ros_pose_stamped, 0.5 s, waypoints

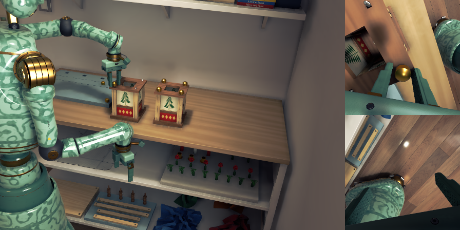R 371 -297 680, 0 0 -100, 0 -100 0, 110. L 498 3 972, 0 0 -100, -100 -4 0, 35. Base. Camera -242 -1365 1625, 56 68 -47, 79 -61 6
right_pose: {position: {x: 0.3706, y: -0.2969, z: 0.6804}, orientation: {x: -1.000, y: 0.000, z: 0.000, w: 0.000}}
right_gripper: {position: 0.1100}
left_pose: {position: {x: 0.4979, y: 0.0032, z: 0.9719}, orientation: {x: 0.722, y: -0.692, z: 0.001, w: 0.000}}
left_gripper: {position: 0.0346}
base: {forward: 0.0000, left: 0.0000, turn_left: 0.000}

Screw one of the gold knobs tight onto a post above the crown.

right_pose: {position: {x: 0.3706, y: -0.2968, z: 0.6805}, orientation: {x: -1.000, y: 0.000, z: 0.000, w: 0.000}}
left_pose: {position: {x: 0.4976, y: 0.0032, z: 0.9728}, orientation: {x: 0.977, y: -0.214, z: -0.003, w: 0.001}}
